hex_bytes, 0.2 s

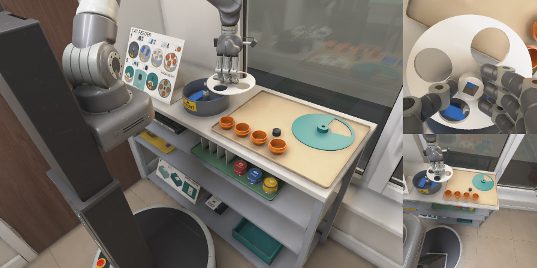R 77 494 982, -1 100 -2, -36 -3 -93, 36, tips 0 -29 176, 30 23 177, 0 30 179, -30 25 177. Base. Camera 649, -6 63 78, 100 9 0

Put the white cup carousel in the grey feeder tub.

5A28087DC800800800DD38008238018008008008007E07FD800800800800800800
